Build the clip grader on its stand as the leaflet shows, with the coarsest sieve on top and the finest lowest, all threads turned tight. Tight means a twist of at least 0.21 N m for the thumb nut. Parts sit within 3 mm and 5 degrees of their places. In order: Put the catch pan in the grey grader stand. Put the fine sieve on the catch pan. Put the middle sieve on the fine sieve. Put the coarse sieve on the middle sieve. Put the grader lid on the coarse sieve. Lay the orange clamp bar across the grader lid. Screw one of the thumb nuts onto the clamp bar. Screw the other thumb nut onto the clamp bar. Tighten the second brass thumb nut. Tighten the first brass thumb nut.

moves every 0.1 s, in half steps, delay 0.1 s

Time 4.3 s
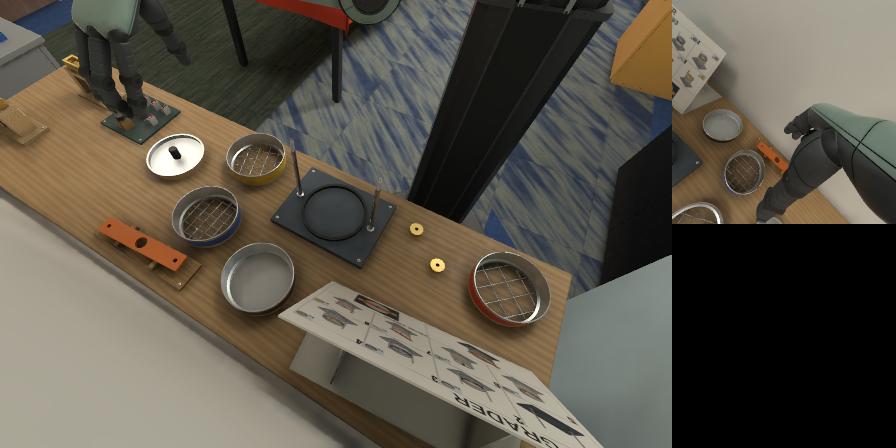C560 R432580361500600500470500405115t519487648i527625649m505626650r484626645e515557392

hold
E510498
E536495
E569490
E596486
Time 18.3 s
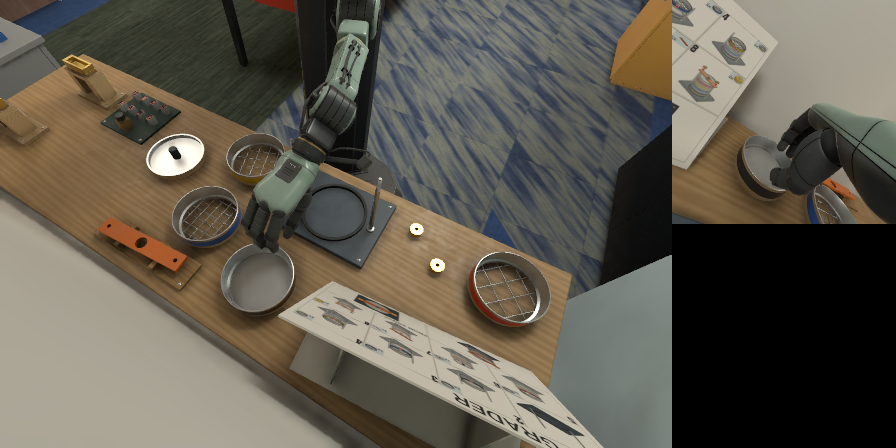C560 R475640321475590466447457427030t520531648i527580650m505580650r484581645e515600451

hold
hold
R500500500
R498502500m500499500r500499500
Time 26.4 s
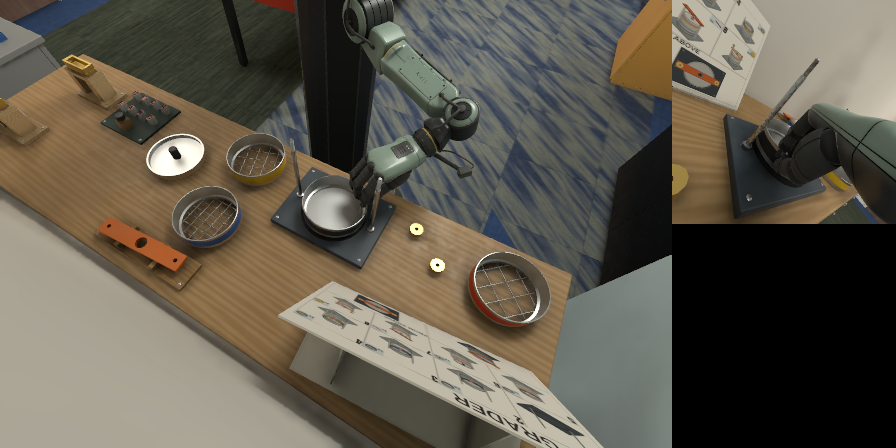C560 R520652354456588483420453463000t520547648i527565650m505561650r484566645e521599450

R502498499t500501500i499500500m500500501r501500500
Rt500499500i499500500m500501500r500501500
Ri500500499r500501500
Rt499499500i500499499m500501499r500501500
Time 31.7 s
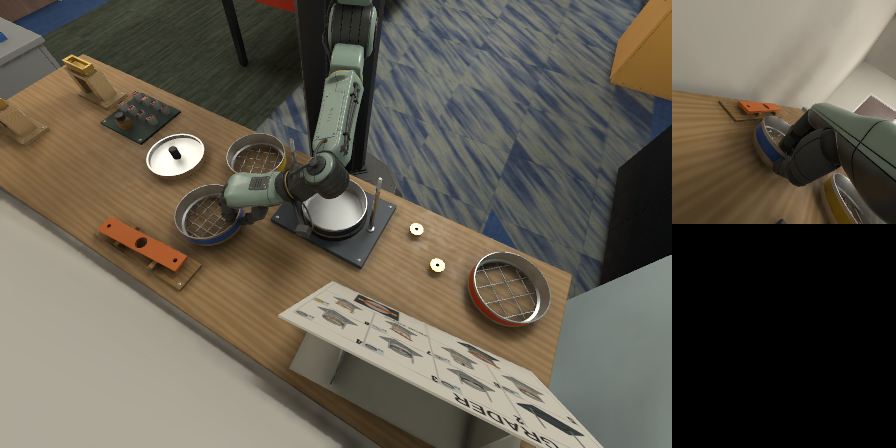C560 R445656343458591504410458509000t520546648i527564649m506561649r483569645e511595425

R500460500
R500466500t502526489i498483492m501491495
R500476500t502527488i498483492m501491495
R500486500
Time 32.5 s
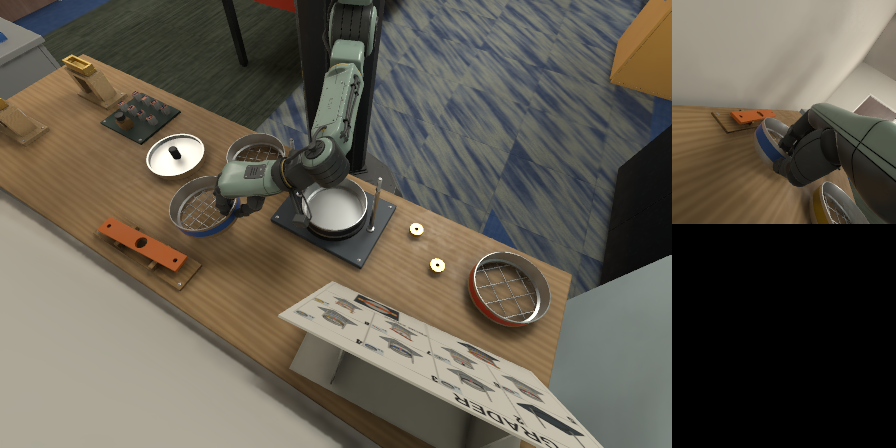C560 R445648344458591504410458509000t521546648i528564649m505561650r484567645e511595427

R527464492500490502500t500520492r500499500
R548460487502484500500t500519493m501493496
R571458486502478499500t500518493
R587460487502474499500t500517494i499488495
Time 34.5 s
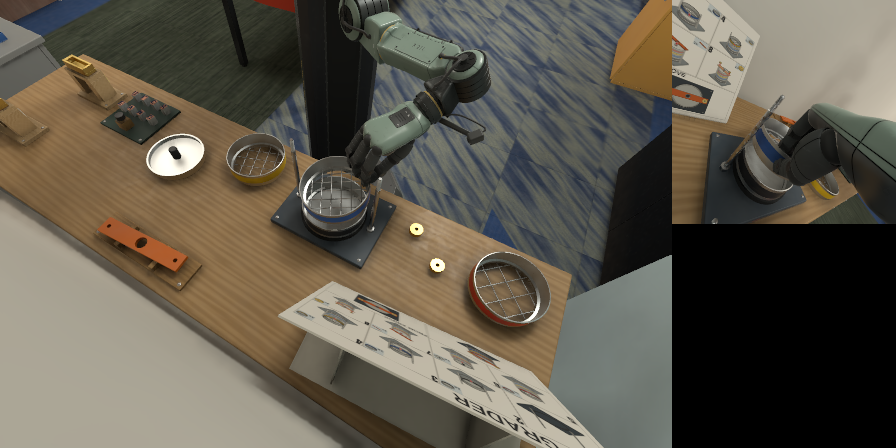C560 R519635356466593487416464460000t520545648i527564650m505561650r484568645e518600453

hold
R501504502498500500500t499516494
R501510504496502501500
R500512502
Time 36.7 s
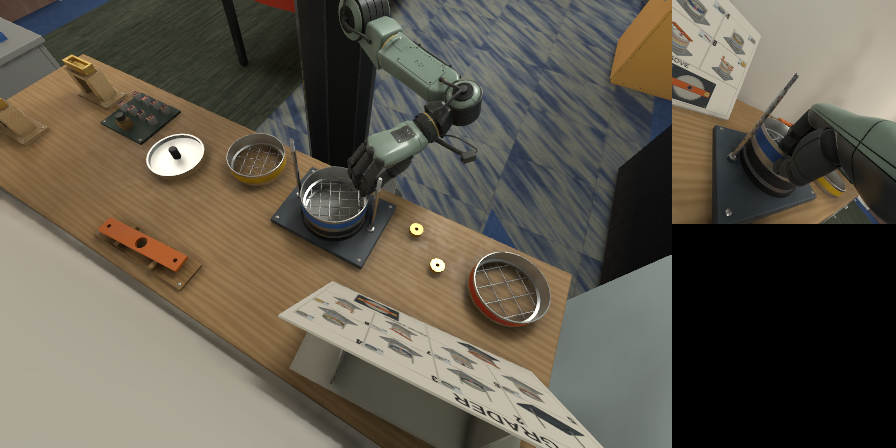C560 R519644356456588481420452463000t520545648i527565650m505561650r484568645e519600453

hold
Rt500500499i500501499m500501499r500502500
R500498500t500499500i500501500m500501500
R500488500t500495500i500505500m500506500r500505500
R500476502t499491500i500509500m500512500r500508500
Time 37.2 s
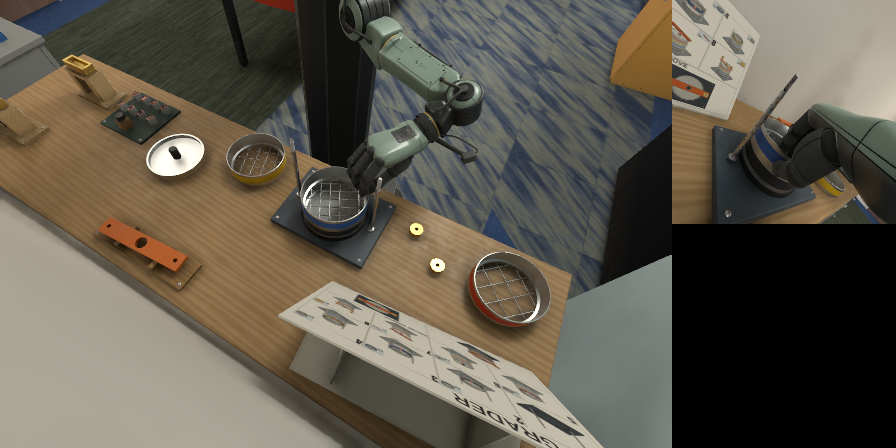C560 R519643356456588481420452463006t520541648i527568650m505565650r484571645e519600453

R495460505t499489500i500511500m500512499r500510500
R488446507500504500500t499491500i500509500m500512500r500509500
R470446524500514498500t500496500r500504500
R447454541501522496500t500500501
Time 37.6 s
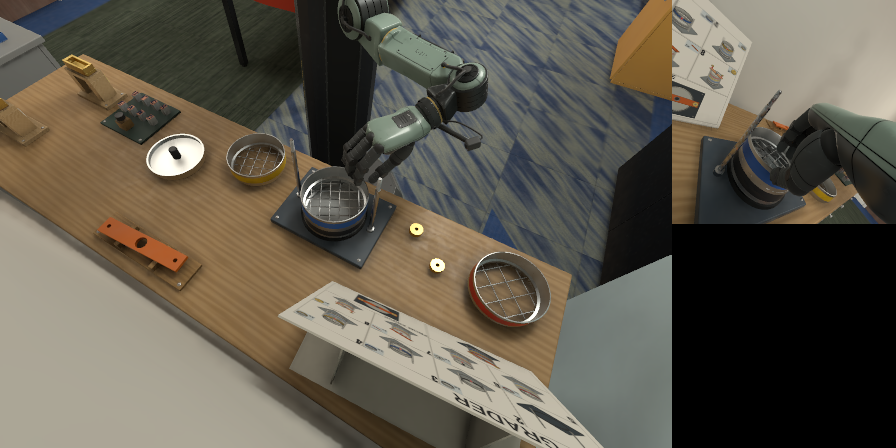C560 R516632359456588483418453467030t519530648i527580650m505580650r484582645e517600455

R431474550500526498500t500501500
R420492551500528498500
R416508550500528498500t500501500
R417518549500528500500
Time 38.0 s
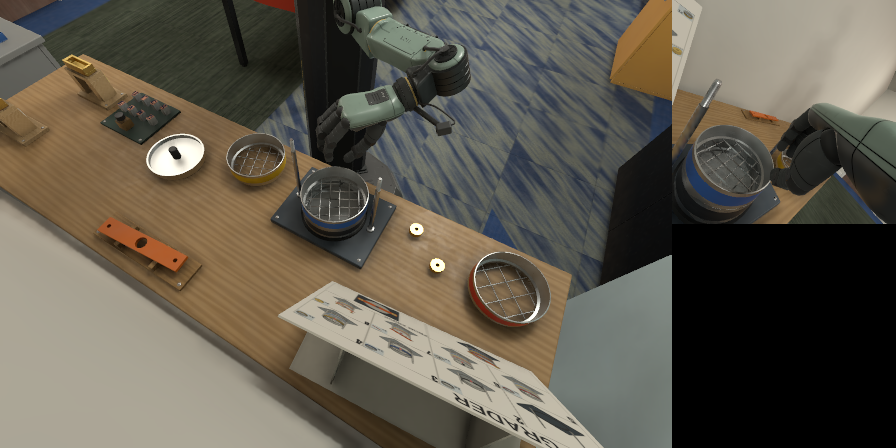C560 R499629370457590492412456484030t519531648i527580650m505581650r484582645e514600461

R418524545500532500500
R417528540502534500500
R418528536500534500500
R422528533500534500500
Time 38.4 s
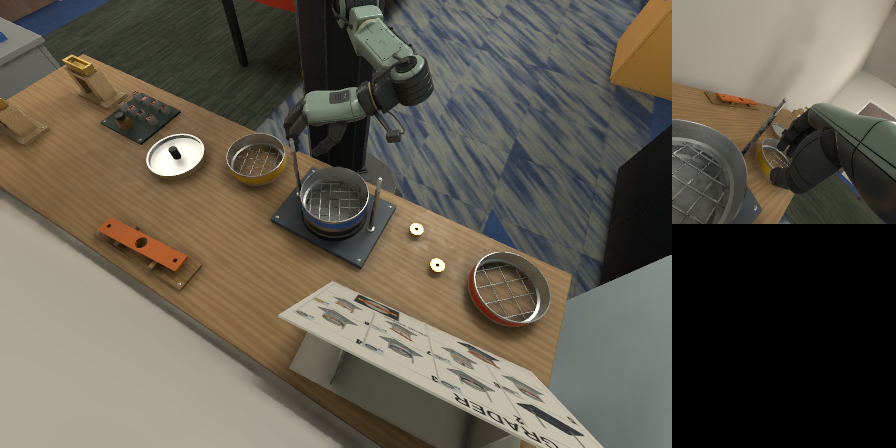C560 R483634379457590502410457503030t519532649i527580650m505581650r484582645e514600464

R432530529500532500500
R444530522500526500500
R466530513500516500500
R487526505
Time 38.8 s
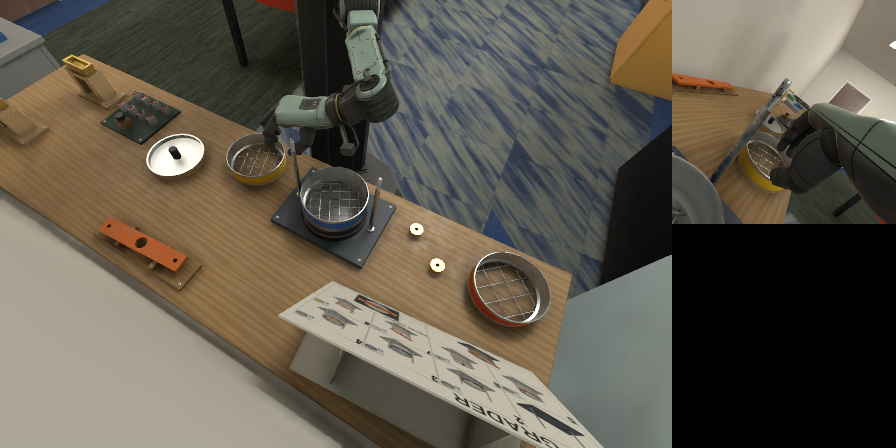C560 R469641385460591510412458523030t519532649i527580650m505581650r484582645e516600462

R496514501500502502500
R500504502
hold
hold
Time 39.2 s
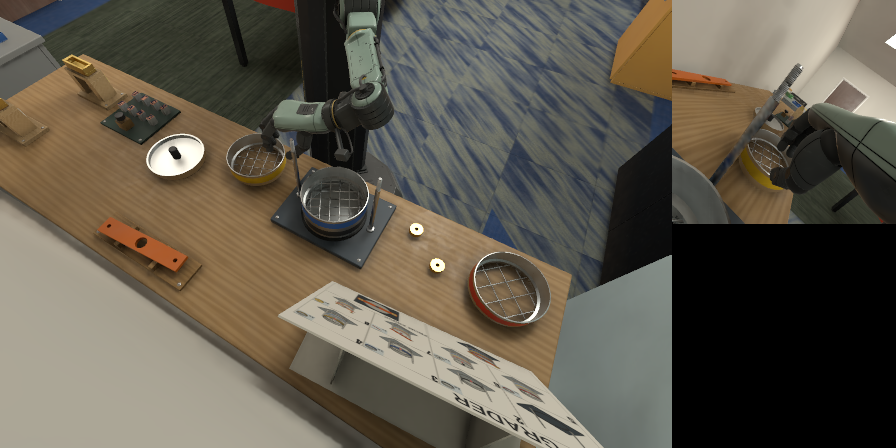C560 R468643385459591511413458524030t519532649i527580650m505581650r484582645e516600461

R500508498t500502500i500499500m500498500r500498500
R500518498t500505500i500496500m500495500r500495500
R500530500t500505500m500495500
R500538500t500505500i500496500m500495500r500495500
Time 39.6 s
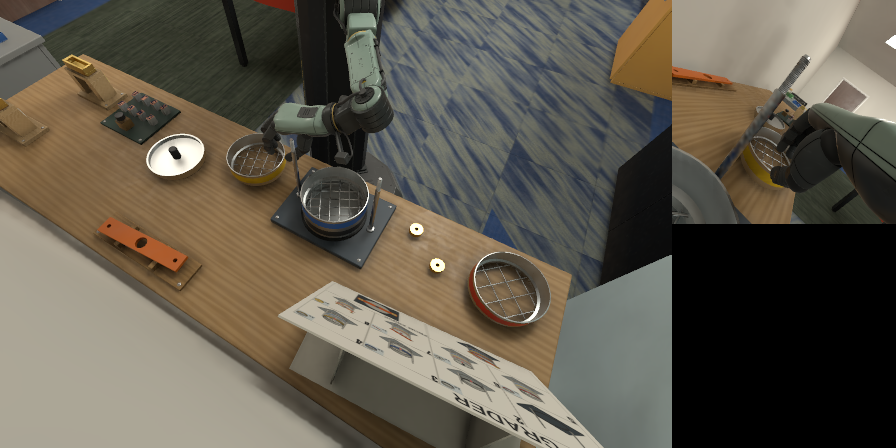C560 R468647385459591511413458524022t520536649i527577650m505577650r484578645e516600461

R500540500t500505500i500496500m500495500r500495500
R500540500t500504500i500496500m500495500r500495500
R500532500t500505500i500496500m500494500r500495500
R500520500t500505500i500496500m500494500r500499500
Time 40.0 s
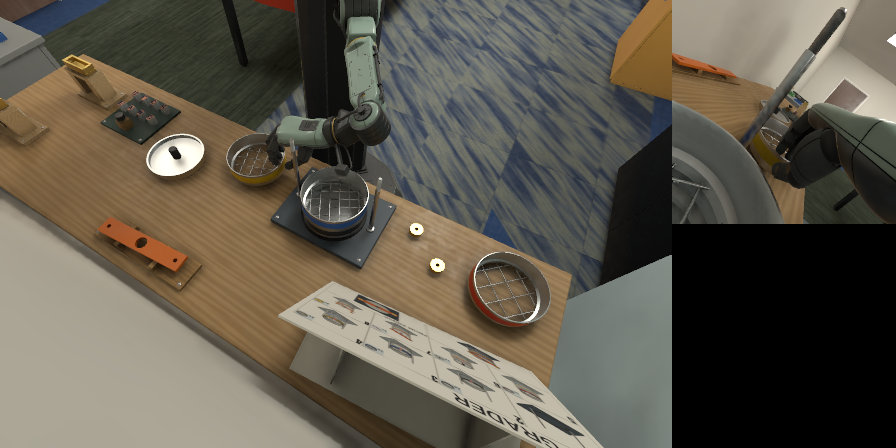C560 R468655385459590511413457524012t520541649i527573650m505571650r484574646e516600460

R500510500t500505500i500496500m500494500
R502502500t500505500i500495500m500494500
Rt499500500i500495500
Ri500495500m500499499
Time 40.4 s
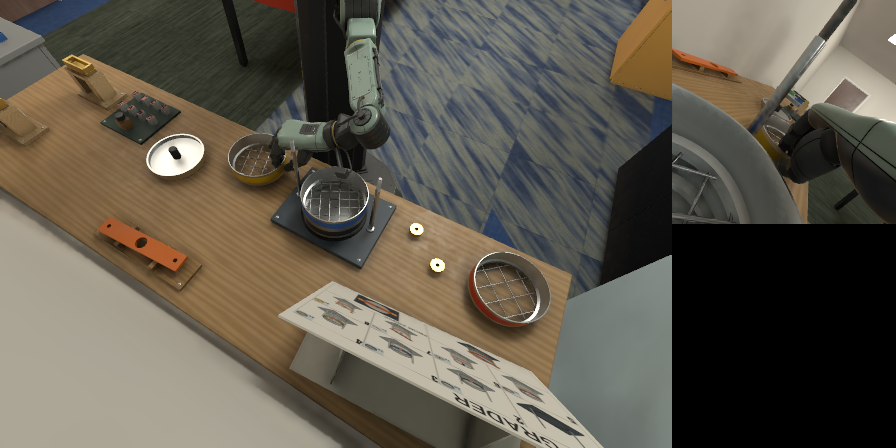C560 R468657385459591511413458524001t520545649i527567650m505564651r484573646e516600459

Rt500503499i500499500m500498499
Rt501515495i500495497m501495498r500498499
R500500500t503526490i499489495m501492497r500496499
Rt504532486i499484493m501490495r500496498
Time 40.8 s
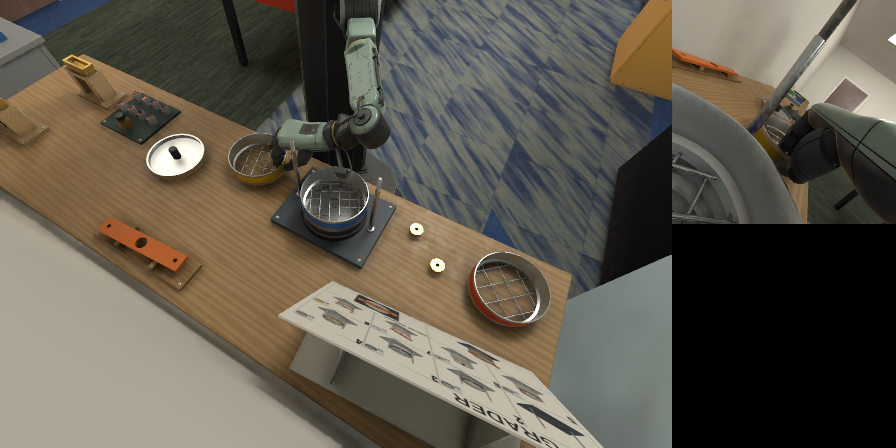C560 R468657385459591511413458524000t520547648i527566650m505563650r484572645e516600460

Rr500496499
Ri499483493
Ri499482492
R500498500r500497499
R500490500r500496499
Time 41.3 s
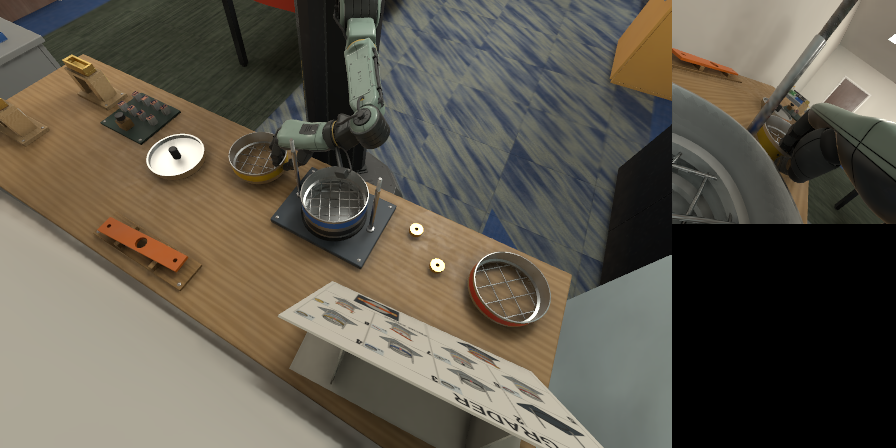C560 R468657385459591511413458524000t520549648i527566650m505563650r484571645e516600460

R500482500
R500470500
R500462500
R500464500
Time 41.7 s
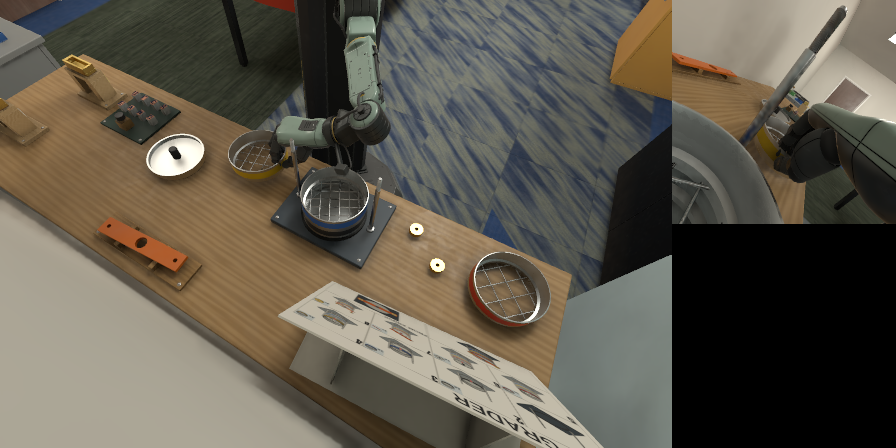C560 R468653385460591511412458524000t520549648i528566650m505562650r484570645e516600460

R500476500
R500488500
hold
hold
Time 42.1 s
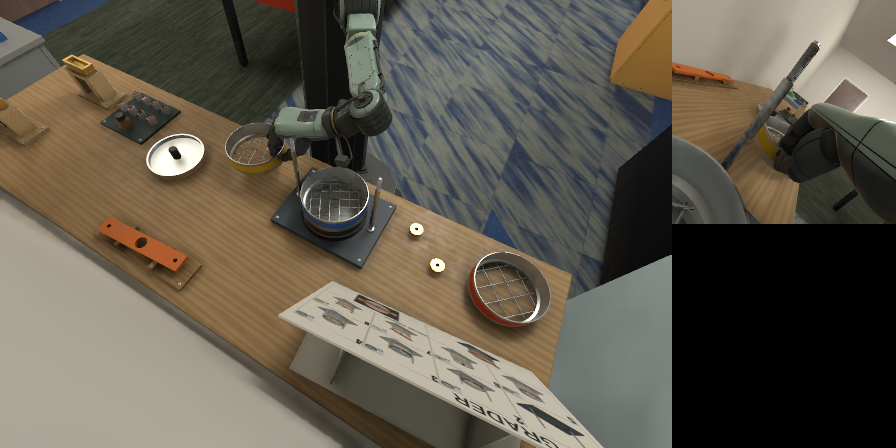C560 R468648385460591511412458524000t520549648i528566650m505562650r484570645e516600461

R501486496501498502500t502527488i498484493
R500470492501494502500t502524490i498485494m500492496
R499448487500488500500t502522491i499485494m500493496
R498426481500484500500t502520492i500486494m501494497
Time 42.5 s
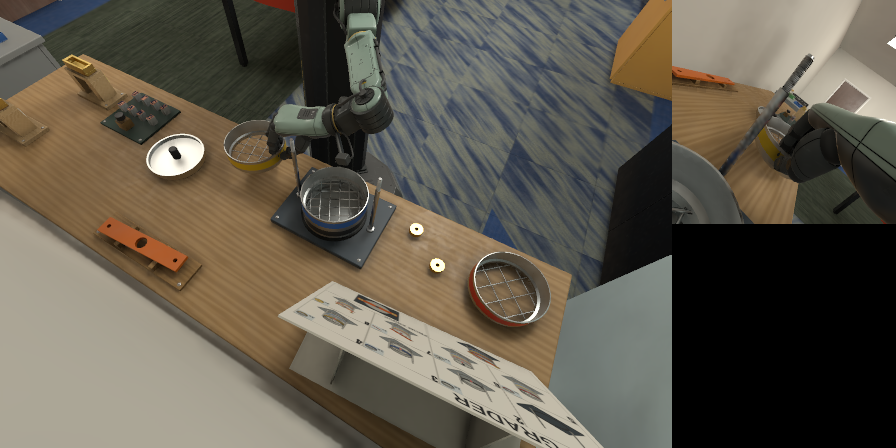C560 R468645384459591510412458522000t520549648i526567650m505562650r484569645e516600461

R500410473500480500500m501494497
R503402468502476500500t501519493
R507398463502474500500t501518493i500486495
R512402456500474500500i500487495m500495497r501498500
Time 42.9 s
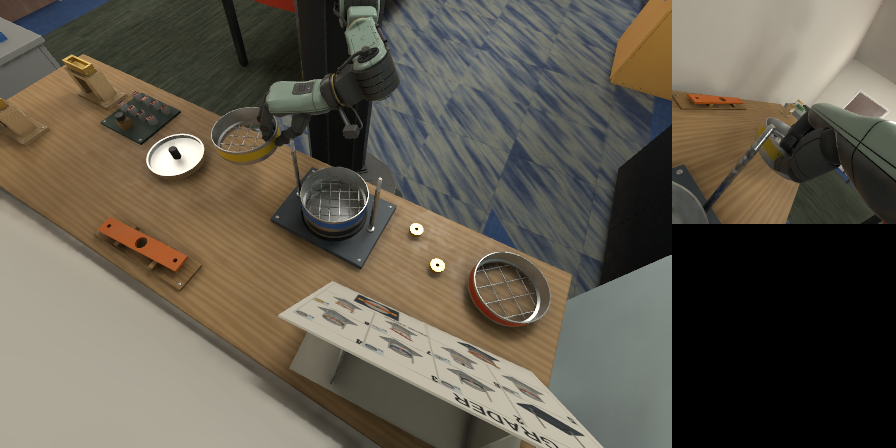C560 R468626378459591504409459508000t520549648i526567650m505562650r484569645e516600462

R520408449500474502500
R528418441500474502500t501517494
R542432432500474500500
R556448427500474498500
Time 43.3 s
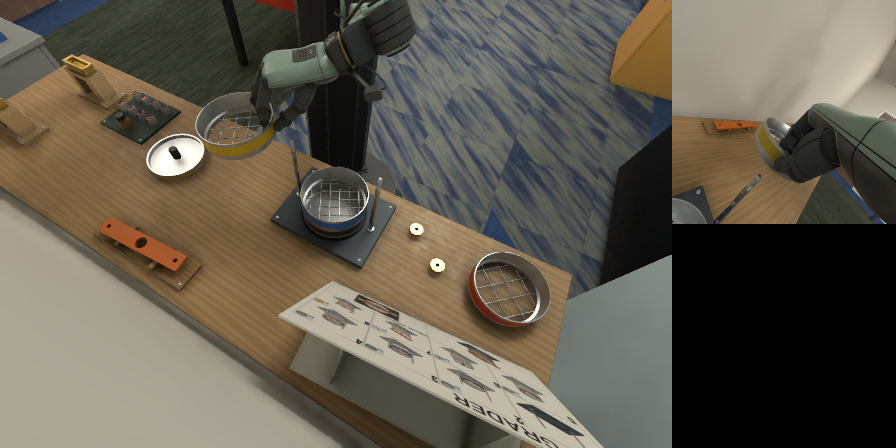C560 R473605366460591496409460490000t520548648i526567650m505562650r484569646e516600455

R569472426500476498500m501495498
R576490427500478498500
R582510437500478498500
R585528450500480498500
